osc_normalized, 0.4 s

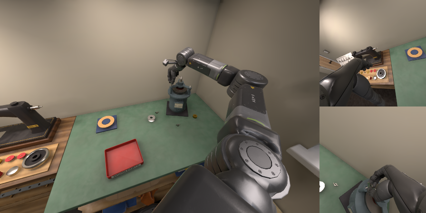R 497 -603 277, 0 0 -100, 91 -42 0, 7, tips 16 34 124, 23 57 125, 6 55 125, -10 41 57, -22 40 52. L 530 145 418, 0 0 -100, -100 0 0, 96, tips 15 12 123, 21 -106 124, 4 -106 125, -13 -107 122, -28 -104 102. Base. Head -44 40. Camera 58 -61 649, 54 -53 -65, -69 -72 1

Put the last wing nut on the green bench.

[-0.057, 0.164, 0.104, 0.003, 0.002, -0.062, 1.00, 0.000, 0.000, 0.000, 0.000, 0.000, 0.000, 0.000, 0.000, 0.000, 0.003, 0.010, -0.005, 0.000, 0.000, 0.000, 0.000, 0.000, 0.000, 0.000, 0.000, 0.000, -1.00, 0.000, 0.000, 0.000, 0.000, 0.000, 0.000, 0.000, 0.000, 0.000, 0.000, 0.000, 0.000, 0.000, 0.000, 0.000, 0.000, 0.000, 0.000, 0.000, 0.000]
